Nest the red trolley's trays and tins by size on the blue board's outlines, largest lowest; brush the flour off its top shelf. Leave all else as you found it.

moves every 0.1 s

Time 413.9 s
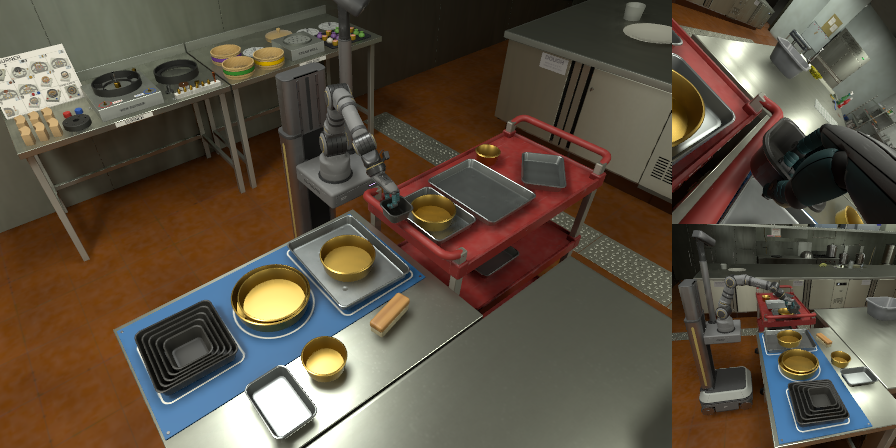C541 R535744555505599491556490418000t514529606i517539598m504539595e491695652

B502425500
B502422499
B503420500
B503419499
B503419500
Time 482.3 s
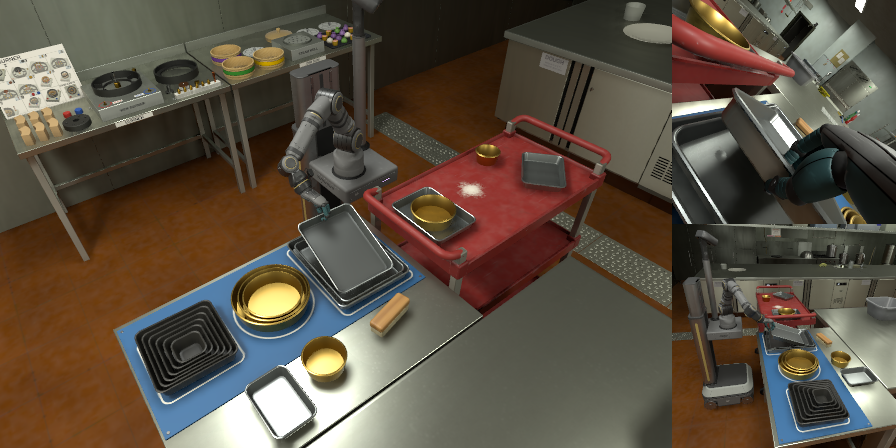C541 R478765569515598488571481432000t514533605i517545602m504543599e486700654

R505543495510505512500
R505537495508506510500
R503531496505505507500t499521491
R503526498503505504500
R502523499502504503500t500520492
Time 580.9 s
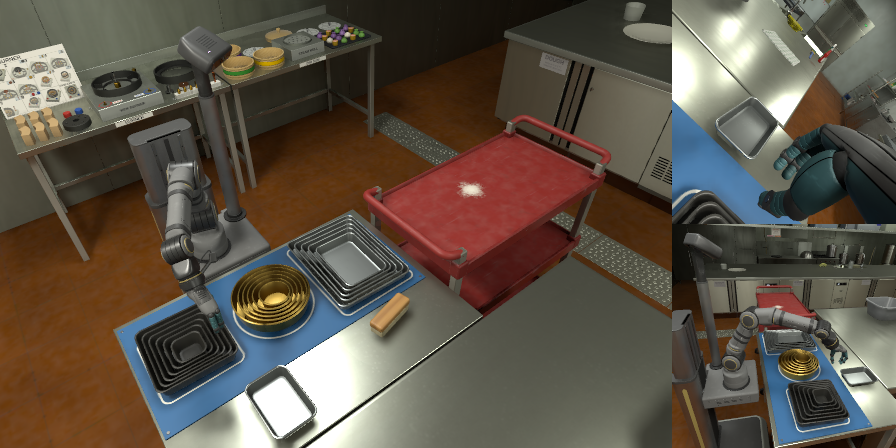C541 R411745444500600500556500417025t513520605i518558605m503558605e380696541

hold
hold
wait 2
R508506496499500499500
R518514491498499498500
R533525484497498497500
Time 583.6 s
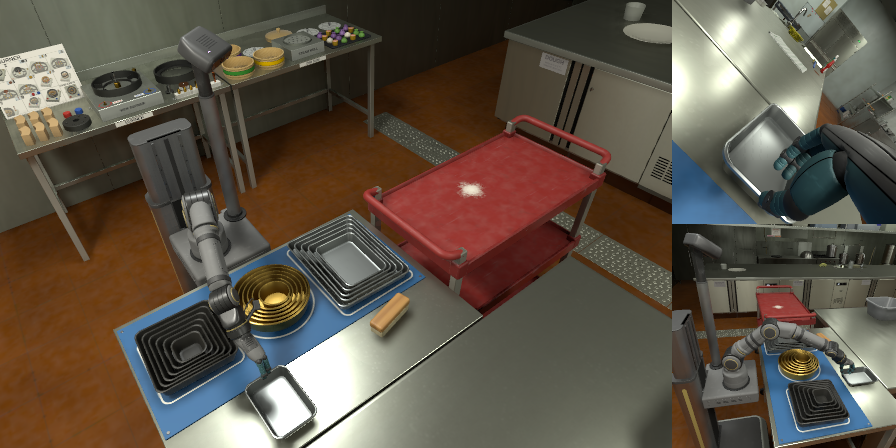C541 R438778430506600492559490420025t513520605i518558605m503558605e391711523

R501520498
R501523498
R501522497
R501521496
R502519496
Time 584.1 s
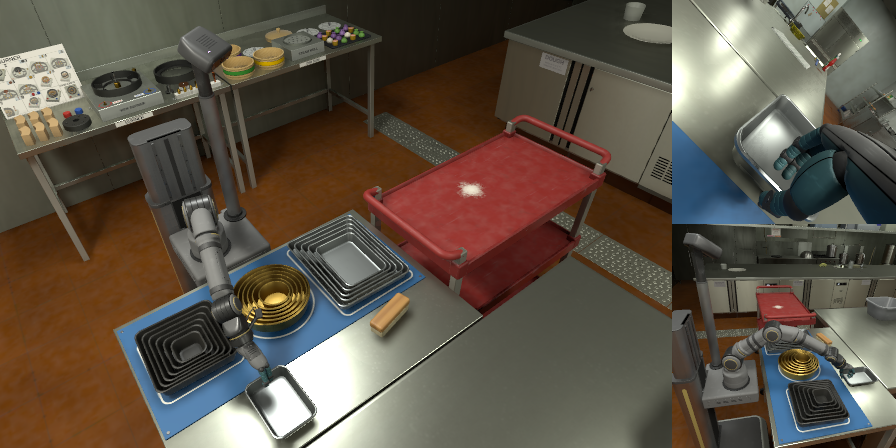C541 R439787429506600492559490420025t513520605i518558605m503558605e392714520

R503518496
hold
hold
R500502499
Rt499501499
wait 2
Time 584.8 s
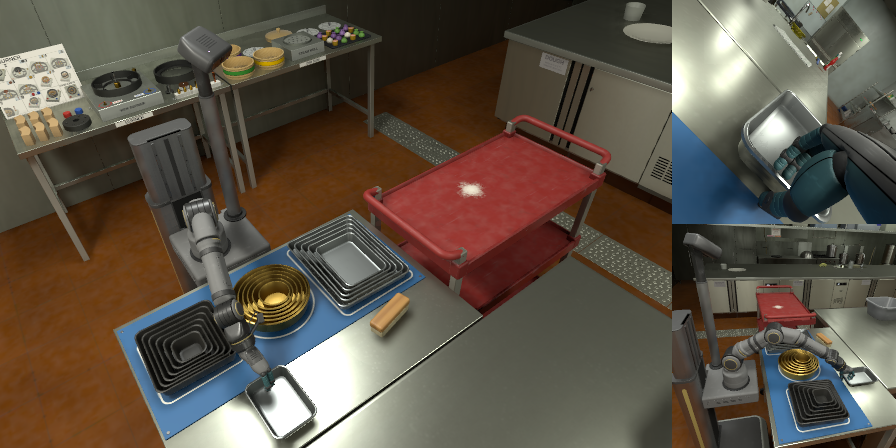C541 R440790428506600492559490420025t513520604i518558605m503558605e392717518

Rt499499500i500493500m500494500
Ri500485496m501484493
Rt500508500i500484494
Rt500513500i499484493m501485491
Rt500513500i499486492m500487490
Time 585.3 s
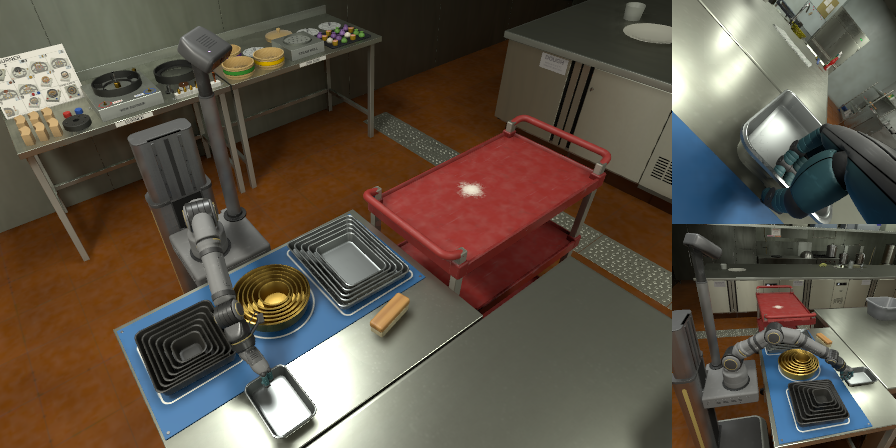C541 R440790428506600492559490420001t513527604i517540599m505540597e392717518

Ri499489492m500489490
Rt501507500i499488491m500488489
Rm502489489
R499500500500500500500i499491494m503489488
R499501501i499492495
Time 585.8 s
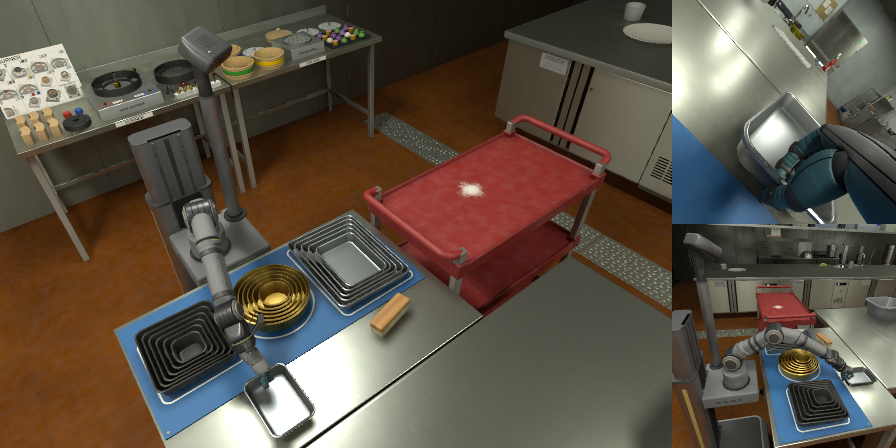C541 R440790427506599491559489420000t513523606i517535596m504537593e392717518

Rt501511498i499493496
Ri499494496m501489488
hold
hold
R499491501500500499500
R499479501498500498500
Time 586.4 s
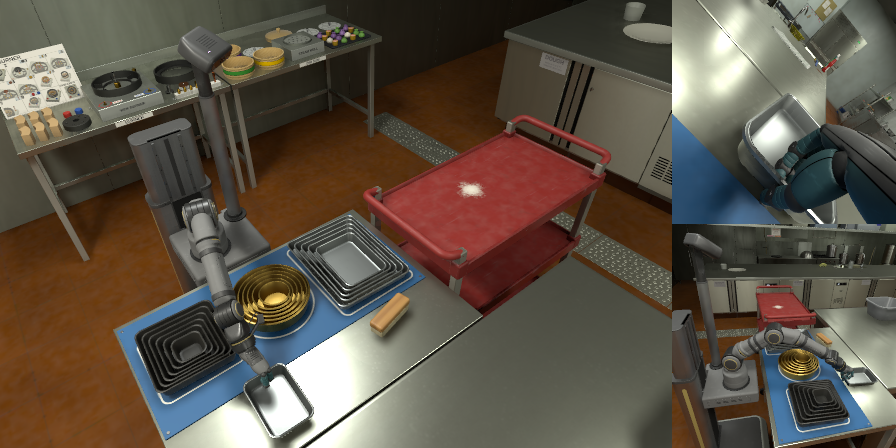C541 R440790427507599491559489420000t513523606i517535596m504536591e392717518

R498463502497500497500
R498450501495500497500
R499438501496500497500m500493493
R499428500496500497500t500515497m500494494
R500421500m500495495
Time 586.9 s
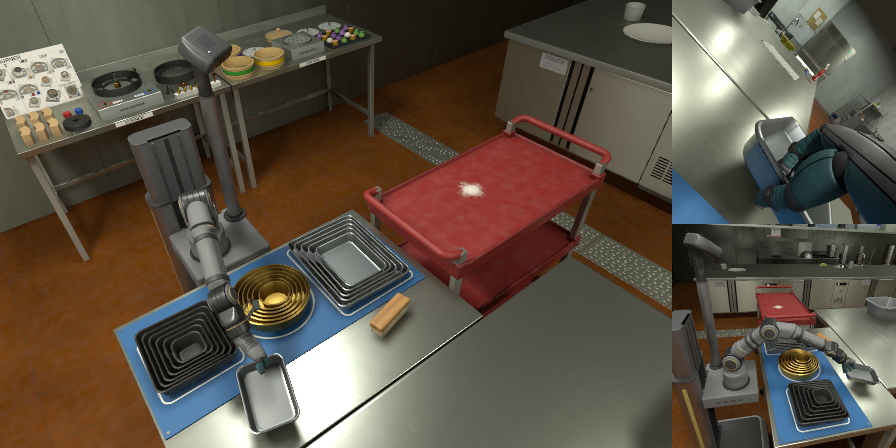C541 R440773428510599486558483421000t515520607i517534595m504533589e389710523

R499418501498500498500t498515497m500496496
R499419501498500498500
R499422501m500496497
R499433500498501499500
R499447500498501499500
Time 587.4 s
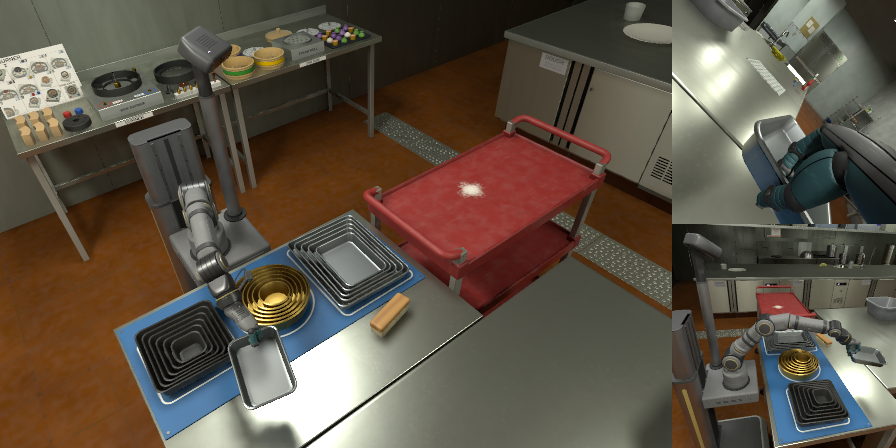C541 R440744428512598484558480421000t514520607i517534595m504533590e389706528

R500466500
R500481500
hold
hold
hold
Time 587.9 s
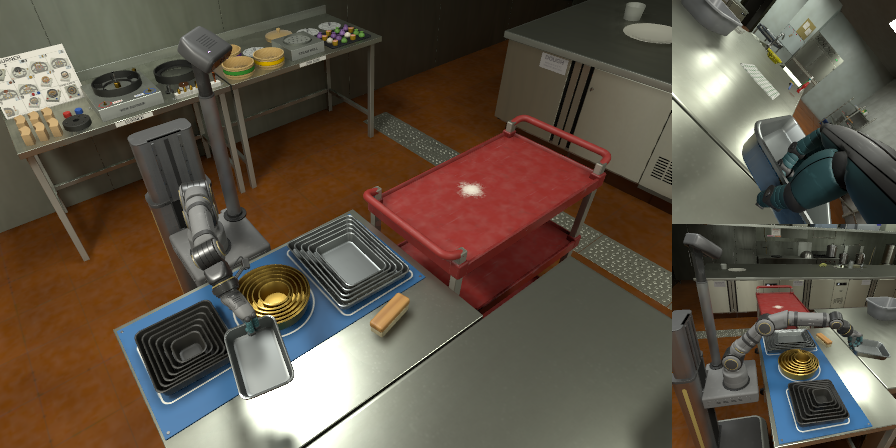C541 R440735428513598482557478421000t514520607i517534595m504533590e389706528

hold
R504502510499499500500
R508505523499498500500
R515509541499497500500
R520513555499497500500
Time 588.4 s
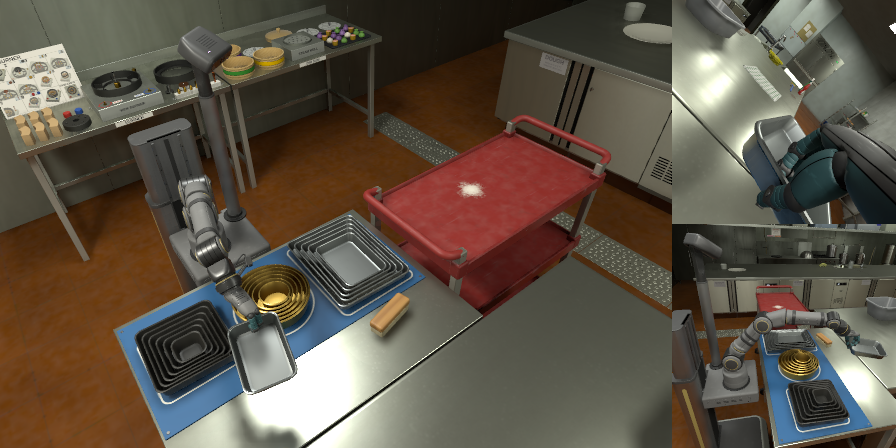C541 R441736433513598482558478422000t514520607i517534595m504533590e389703532

R524516565499497501500
R525517570498496501500
R525518571498496501500
R525517572498496501500
R526518572499496501500
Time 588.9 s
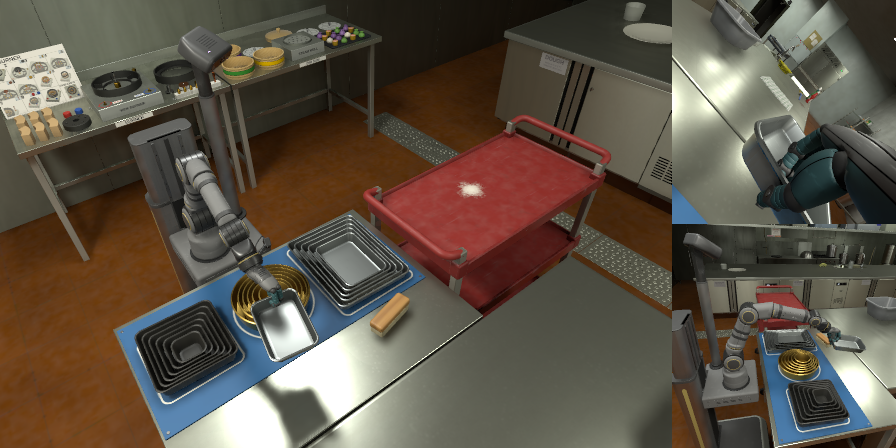C541 R452743457513597480562477425000t514520607i517534595m504533590e385694550

R526517572499496501500
R526518571499496500500
R526517571499496500500
R526517571499496500500
R526517572499496501500
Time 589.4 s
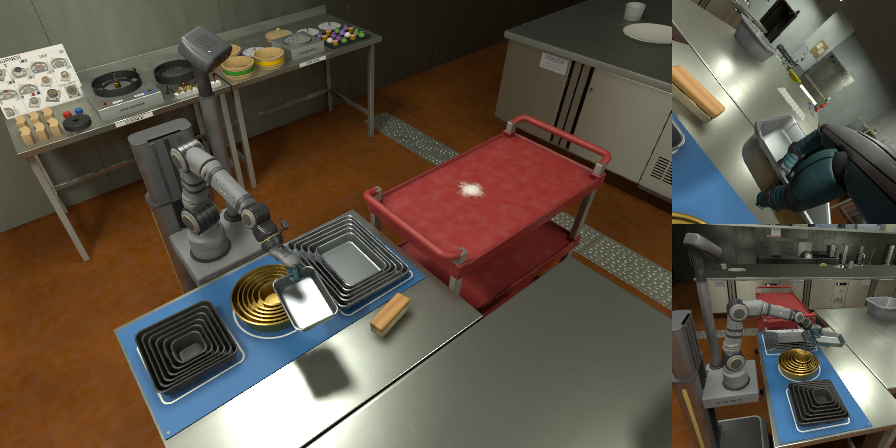C541 R461749481513597479565476428000t514520607i517534595m504533590e380691560

R526517571499496501500
R526517571498496501500
R526517571498496500500
R526517571498496500500
R526517571
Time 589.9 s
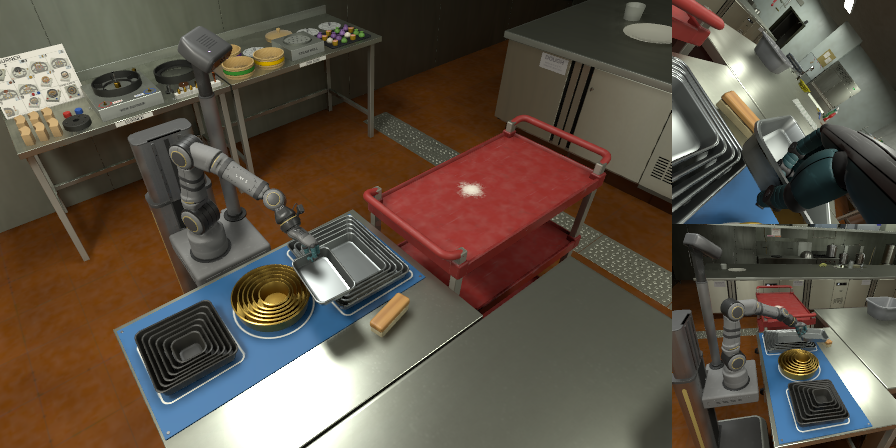C541 R473756510513597478570476432000t514520607i517534595m504533590e378691565

R526518571499497500500
R526517571499496500500
R526517571499496500500
R526517570499496500500
R525517568499496500500
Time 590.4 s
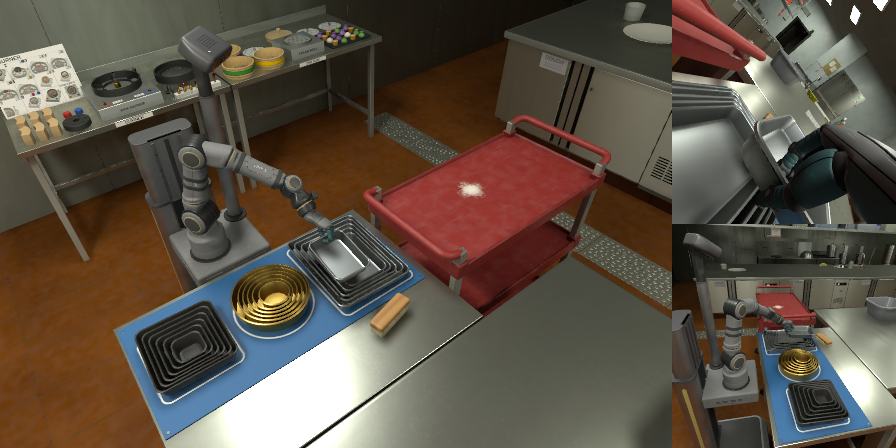C541 R484763536513596477573475436000t514520607i517534595m504533590e385692565

R520520556499497500500
R515521541499497500500
R508517524
R504510511
hold
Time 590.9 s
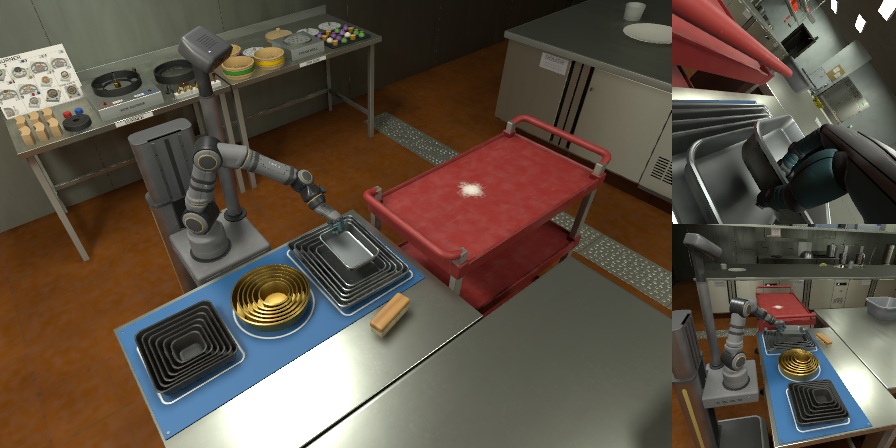C541 R490769551513596476575475439000t514520607i517534595m504533590e394694565

hold
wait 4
R499499498
hold
hold
hold
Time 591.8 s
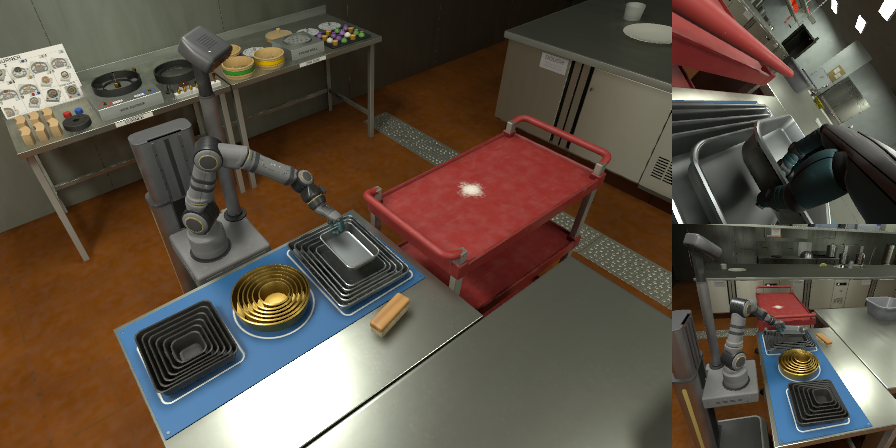C541 R490770551513596476575475439000t514520607i517534595m504533590e394694565

hold
R501506499499502500500
R502512499499504501500
R502520499
R502524499
R501527499
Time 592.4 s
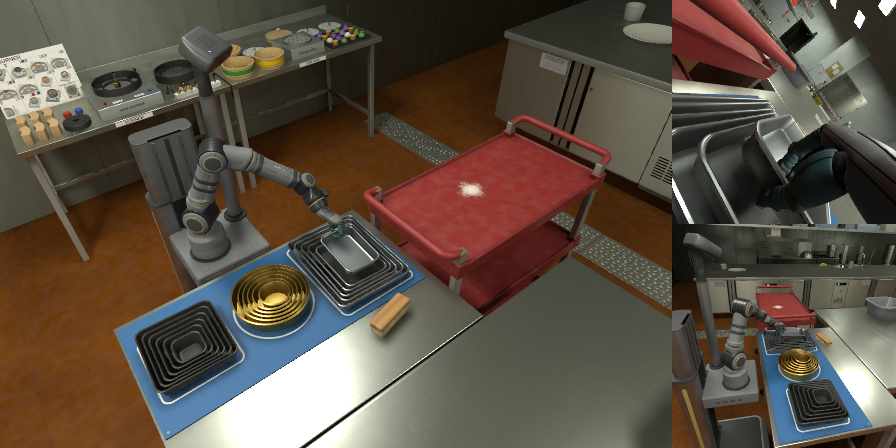C541 R491775551512596475573475437000t514520607i517534595m504533590e398696565

R500527499
R500522499503500503500
R500516499506500507500
R500511498510500512500
R500509498512500515500
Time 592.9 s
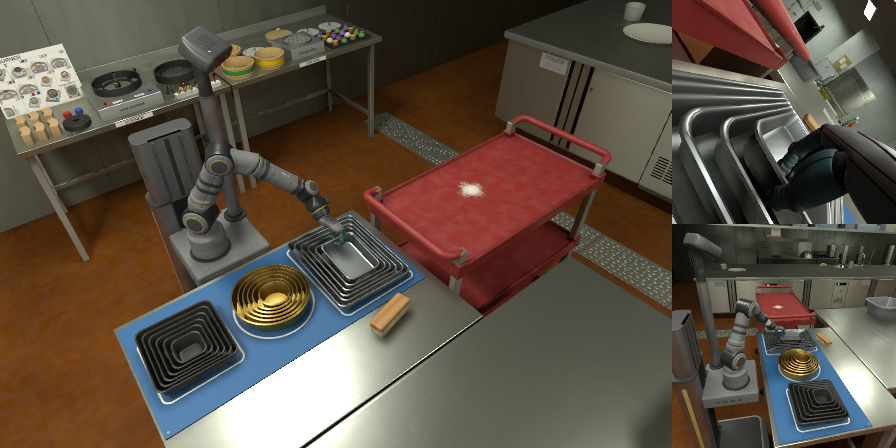C541 R491783551506598480574482435000t514521607i517534595m504533590e402698563

R500509498512500515500
R501509499511500513500
hold
R500505500505500505500i499493495
hold
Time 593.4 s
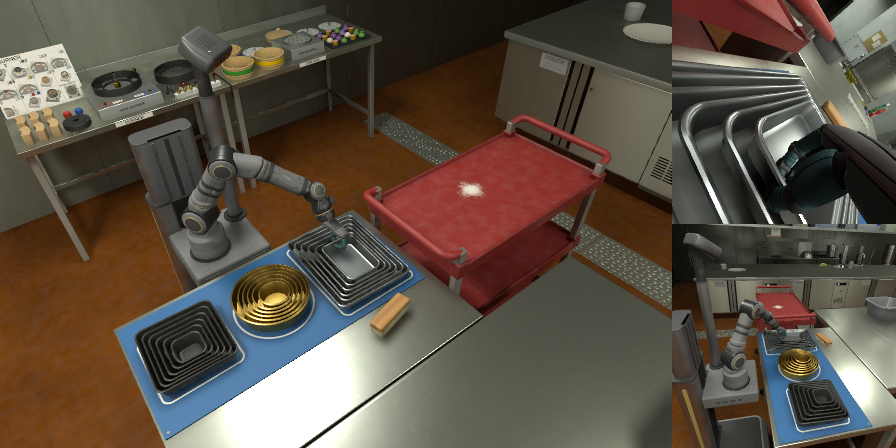C541 R491785551493599491575500434002t515520607i517536596m504533590e405700560

hold
hold
hold
Rt499508499i500496497m500497498
R499500499t499500500i500499500m500499500
Rt500499500i500501500m500501500
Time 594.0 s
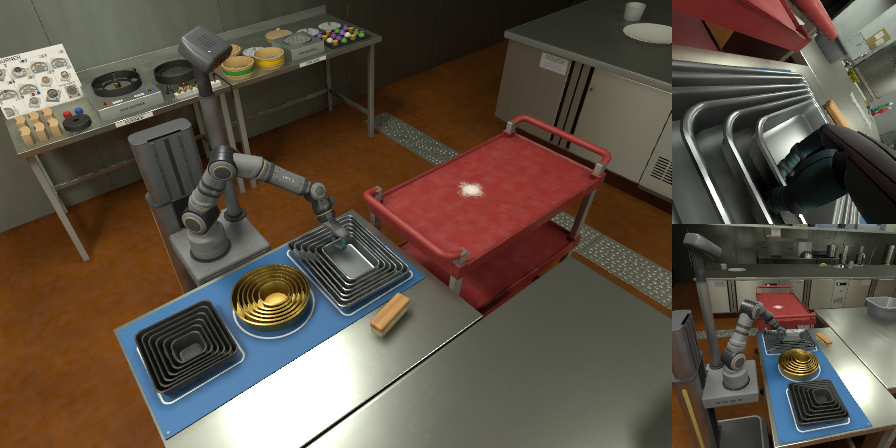C541 R491786551492599492575501434003t515519607i517536596m504534589e405700560

R499497499t500499500i501502501m500502501
R499489499t500498500i500503501
R499479499t500497499i501504501m500504502
R499468500501501500500t499497498i501515506m500513509
R499460500501502499500t498500498i501518507m500513509
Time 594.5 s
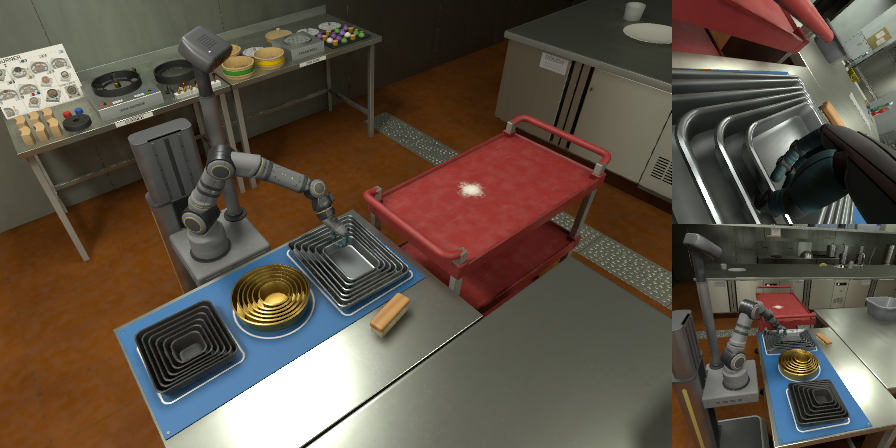C541 R491783551491599493575502434009t515516606i518540597m504537591e403699560

R498448501502506498500t498503498i500515506m499514509
R497438502503510496500t498504499m499510507
R496429502504514495500t499504500m499508506
R495427504504516494500i500501501m500506504
R495434503504515495500t500502500
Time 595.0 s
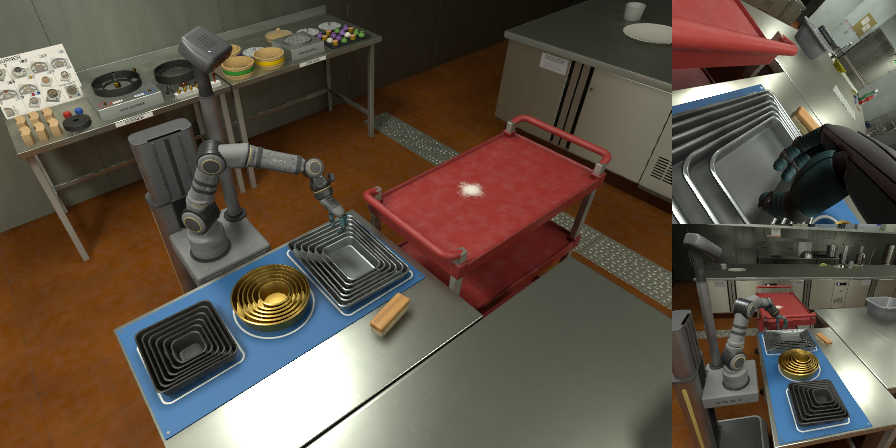C541 R490762552495600496568501427024t513519605i518557604m503555604e396695562

R495446503503512495500
R497464501502508497500
R498480500
hold
hold
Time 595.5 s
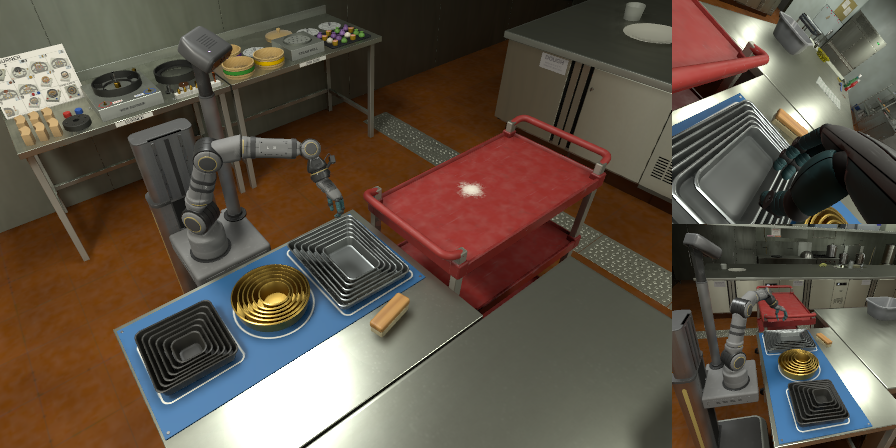C541 R489745553500600500558500419024t513521604i518557605m504557605e394694563

hold
hold
B500504500
B501516500
B502532500
R502501501 B503547500
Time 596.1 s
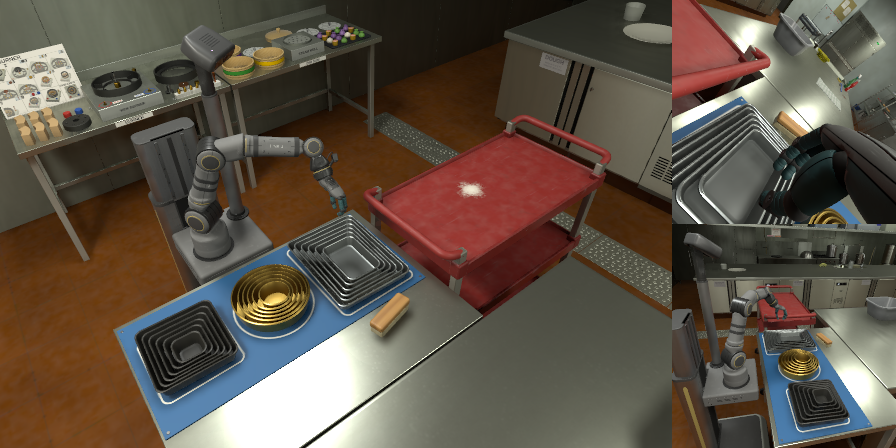C541 R493745556500600500558500418024t513521604i518557605m504557605e398694566

B503556500
B503559500
B502554500
B502542500
B501525500
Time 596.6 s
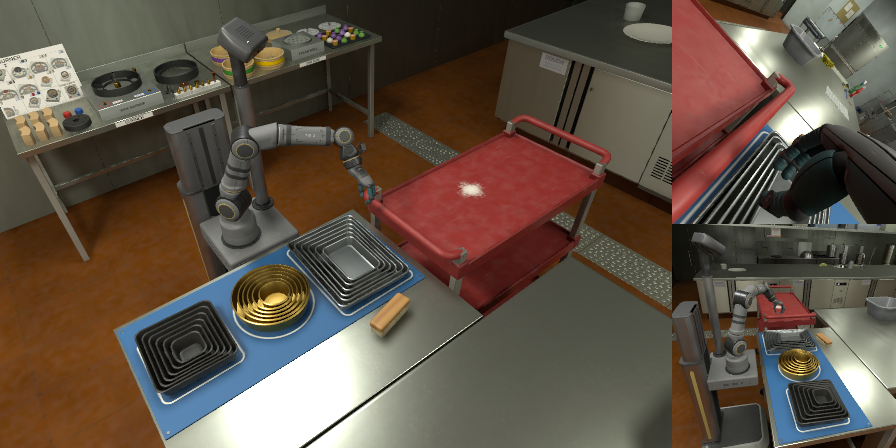C541 R516746571499600499558500418024t513521604i518557605m504557605e420694580

hold
hold
hold
hold
hold
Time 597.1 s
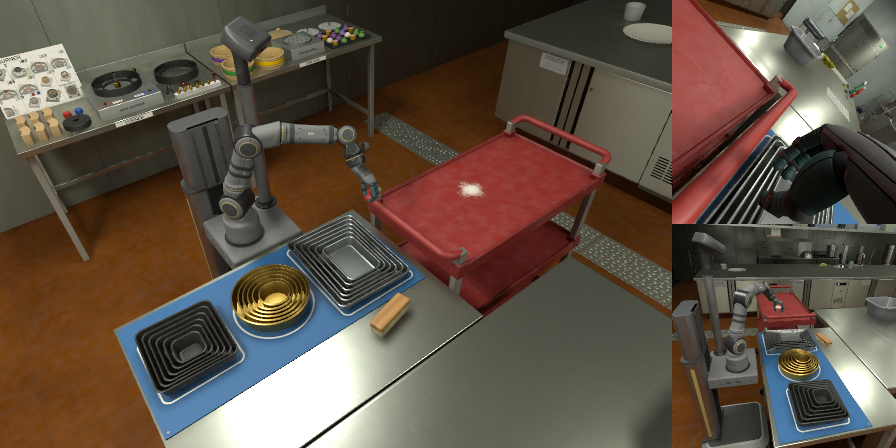C541 R518745572500600500558500418024t513521604i518557605m504557605e422694582

hold
hold
R501503487500499500500t500495500i500505500m500505500
R503507474499498499500t500490500i500511500m500511500
R506512455499497498500t500485500i500516500m500516500
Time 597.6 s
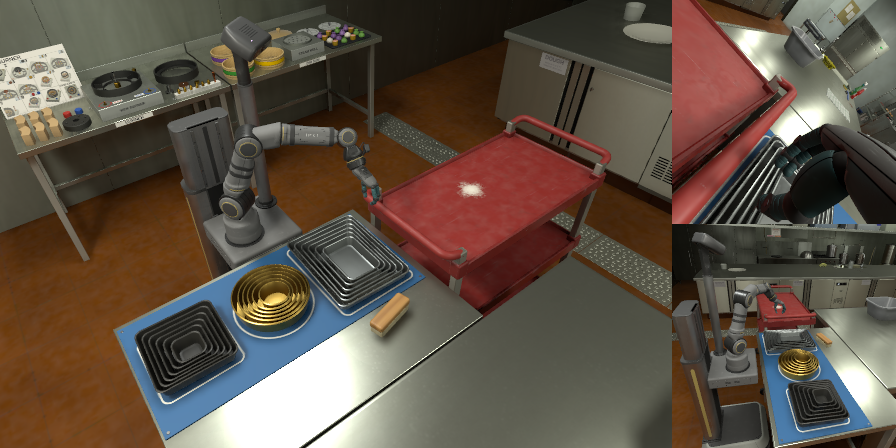C541 R518747568500600499559499419036t513515605i518564605m504564605e422694581

R508516441498496498500t500482500i500518500m500518500
R510519431498495497500t500484500i500515500m500515500
R510521425498494497500
R511522423497494497500
R510522422497494497500
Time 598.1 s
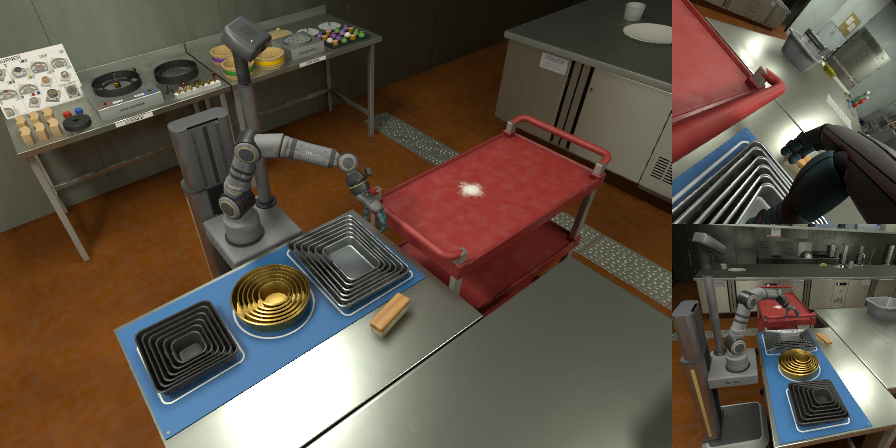C541 R522754543503600497564496423071t513497605i518581606m504581606e424695576

R511522423497495497500
R510522423497495497500
R510522423497495497500
R510522422497494497500
R510522423497494497500
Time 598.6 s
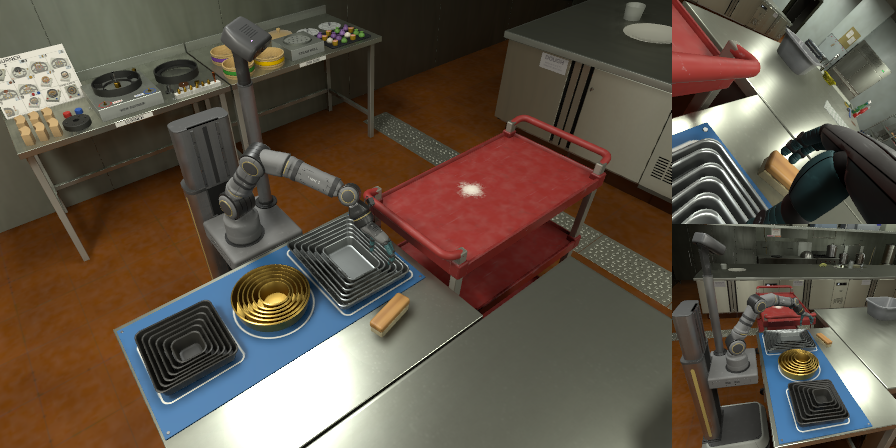C541 R525762514506600494569491428072t513497605i518581605m504581605e430701565

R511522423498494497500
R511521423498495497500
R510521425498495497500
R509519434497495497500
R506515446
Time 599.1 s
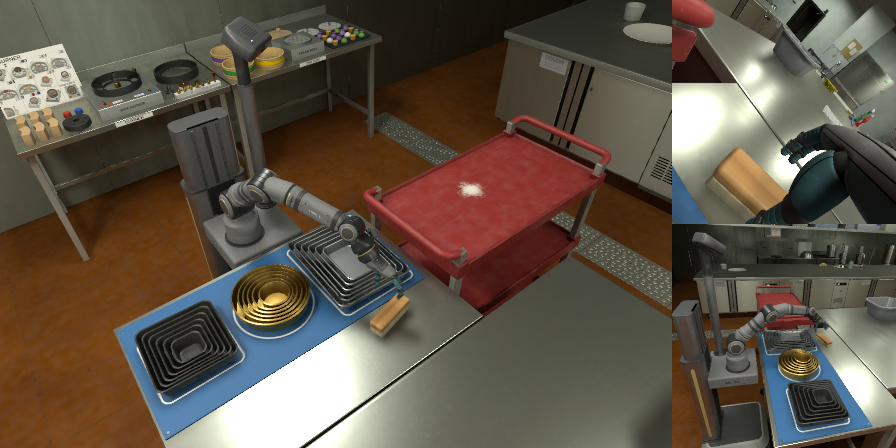C541 R528770487510599492574487434072t513497605i518581605m504581605e436714548

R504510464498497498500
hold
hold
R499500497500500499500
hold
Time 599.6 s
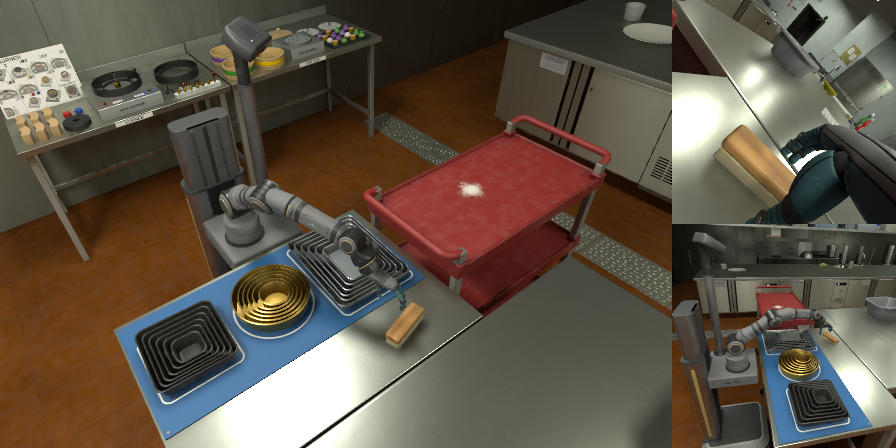C541 R529772480511599490575485435072t513497605i518581605m504581605e438721543

hold
hold
R503499497499499497500
R507499493498499494500
R513500487497497489500
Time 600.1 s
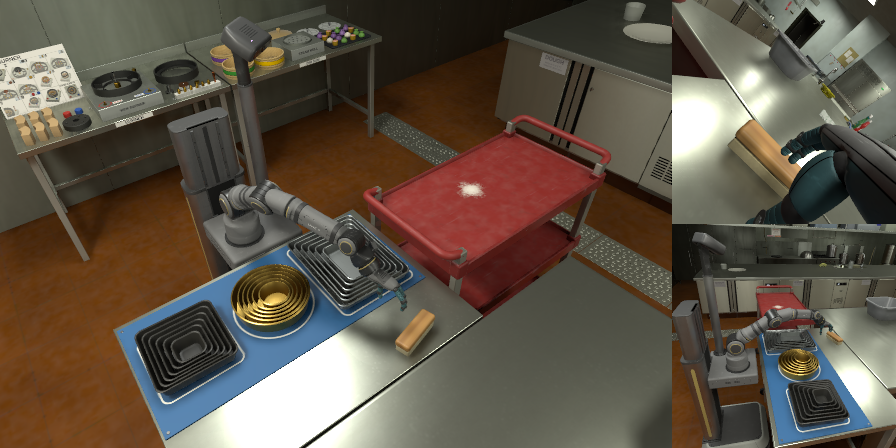C541 R530772479514598489575482436072t513497605i518581605m504581605e437721543

R517500482495496485500
R520501479494495482500
R521500478494495481500
R519500480495496482500
R515500483496497485500
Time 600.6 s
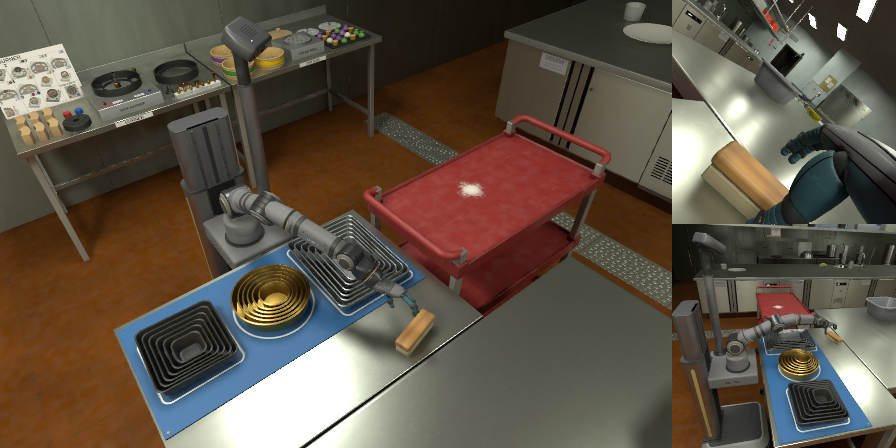C541 R538772472535592484572462442072t513497605i518581605m504581605e437728538

hold
R504499493
hold
hold
hold
hold
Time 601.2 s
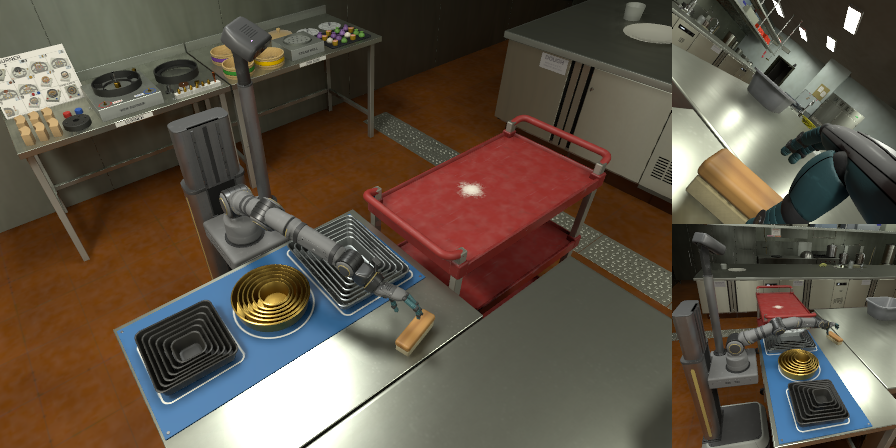C541 R540772469541589483570457444072t513497605i518581605m504581605e437732536

hold
hold
R500500501
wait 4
R503500497497503501500
R506500494494505502500
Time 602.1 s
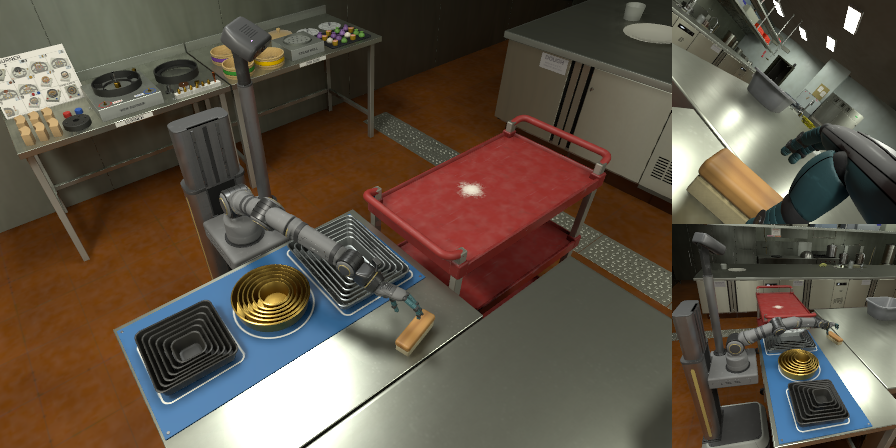C541 R540772469541589481570456443072t513497605i518581605m504581605e438732536

R509499491491508503500
R510498491491509504500
R508498493492507503500
hold
hold
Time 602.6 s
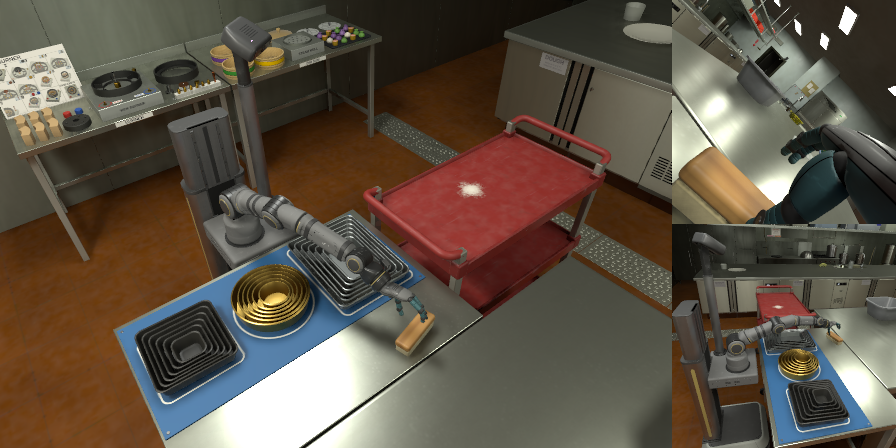C541 R543772466535589470567454442072t513497605i518581605m504581605e445735541

hold
R500499499
hold
hold
hold
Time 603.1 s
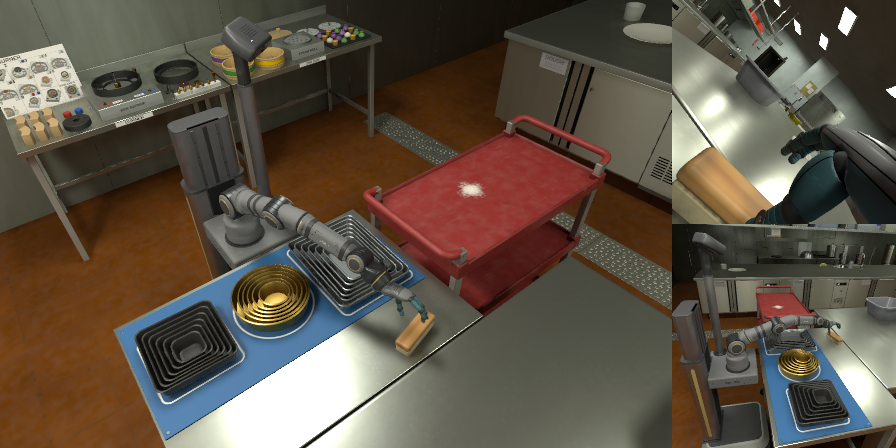C541 R543772466535589469567454442072t513497605i518581605m504581605e446735541

R501506498
R503513496
R505520494501500500500
R506522494
R504523495
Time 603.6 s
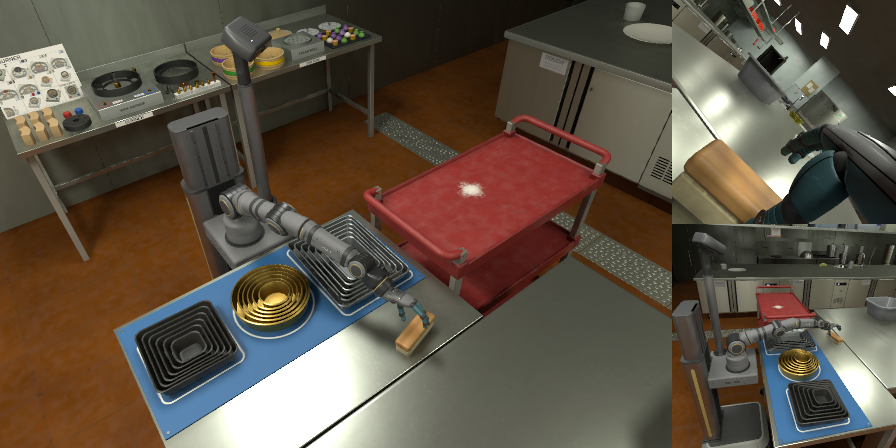C541 R545777464535589470567454441072t513497605i518581605m504581605e447741541

R502524497
R501523499
R500521500
R500514500
R499508500
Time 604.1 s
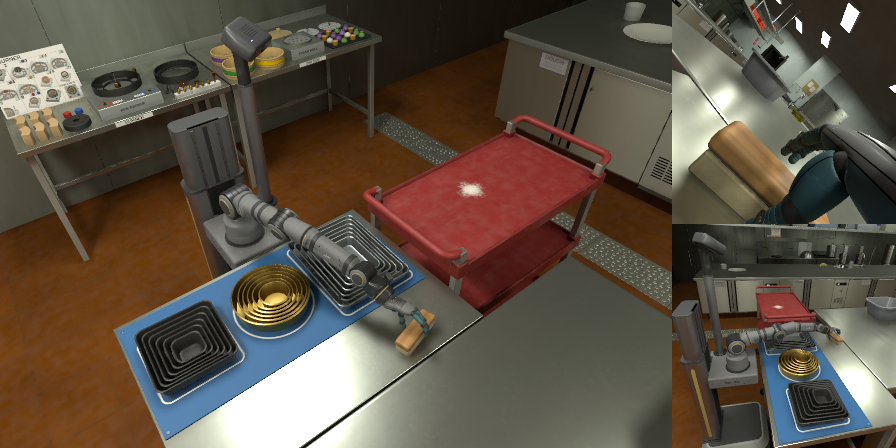C541 R545785464535589470567454441072t513497605i518581605m504581605e449747540

hold
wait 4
Rt500502500i500498500m500498500
Rt500505500i500496500m500496500
Ri500496500m500495500
Rt500504500i500496500m500495500
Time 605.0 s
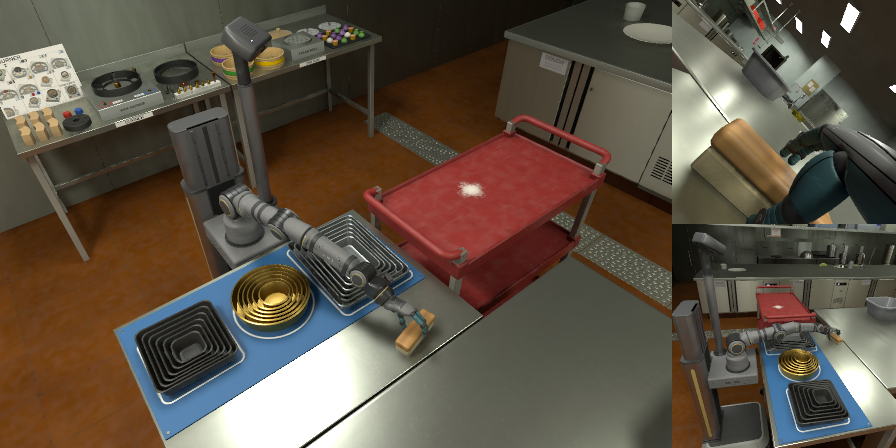C541 R545785464535589470567454441065t513501605i518578606m504578605e449748540

Rt500504500i500496500m500495500
Rt500504500i500496500m500495500
Rt500504500i500496500m500495500
Rt500504500i500496500m500500499
Rt500504500i500496500m500502500
Rt500504500i500495500
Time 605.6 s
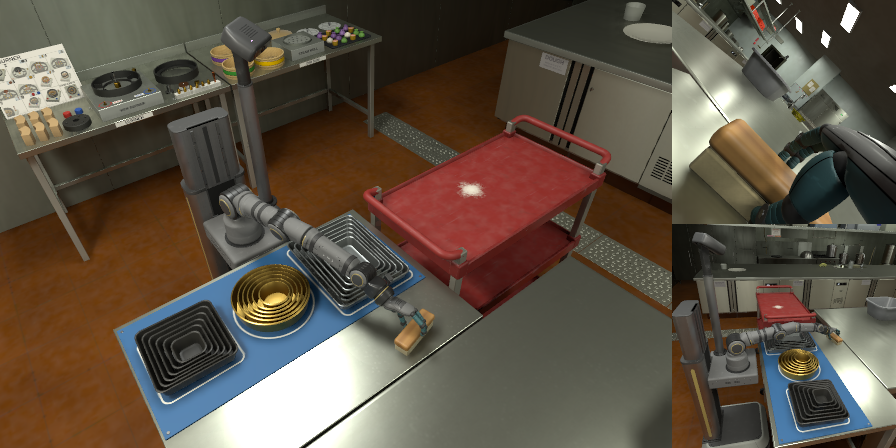C541 R545785464535589470567454441053t513507605i518572605m504573605e449748540

Rt500504500i500499500
Rt500506500i500496500m500497500
Rt501520497i499487499m500492499
Rt503533492i499477496m500487498
Rt503536490i499475495m500488498
